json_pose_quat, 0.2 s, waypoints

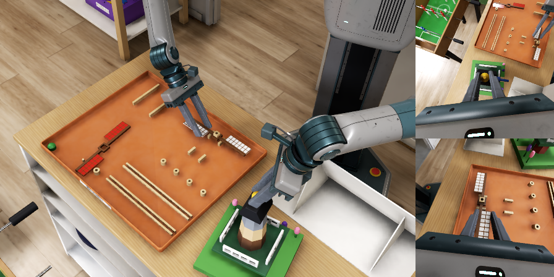R 433 -395 834, 20 55 -81, 94 -34 0, 36. L 769 -123 1077, 5 -40 -91, -99 -13 0, 25. Base. Camera 1408 9 2042, -60 -24 -77, -38 93 1
{"right": {"position": [0.433, -0.395, 0.834], "rotation": [0.179, -0.779, -0.545, -0.252], "gripper": 0.036}, "left": {"position": [0.769, -0.123, 1.077], "rotation": [0.138, 0.735, -0.646, 0.155], "gripper": 0.025}, "base": [0.000, 0.000, 0.000]}

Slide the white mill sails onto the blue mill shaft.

{"right": {"position": [0.464, -0.393, 0.874], "rotation": [0.143, -0.750, -0.580, -0.282], "gripper": 0.026}, "left": {"position": [0.767, -0.124, 1.077], "rotation": [0.142, 0.731, -0.648, 0.159], "gripper": 0.014}, "base": [0.000, 0.000, 0.001]}
